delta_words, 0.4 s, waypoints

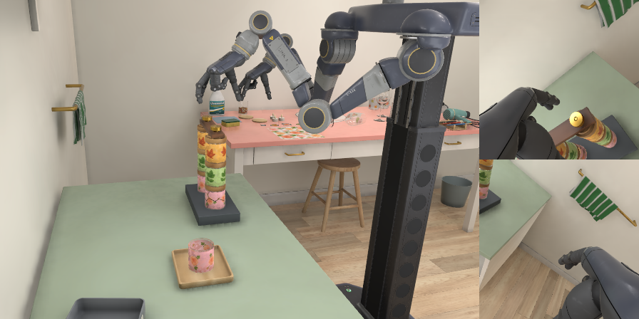R 71 287 1625, 0 100 0, -96 0 -28, 96, tips 15 -12 123, 23 106 124, 6 106 125, -10 40 66, -22 39 60. L -52 218 1205, 0 100 0, 96 0 28, 96, tips 15 12 123, 23 -106 124, 6 -106 125, -10 -40 66, -21 -39 60. Base. Camera 1344, 1 32 95, 100 -3 0

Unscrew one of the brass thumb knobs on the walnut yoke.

R right 1 up 1 near 2 tipaway 0t500500500i500500500m500500500r500500500l500500500 L up 1 near 11 cw 2 close 2t500494501i500509501m500507500r500500500l500500500
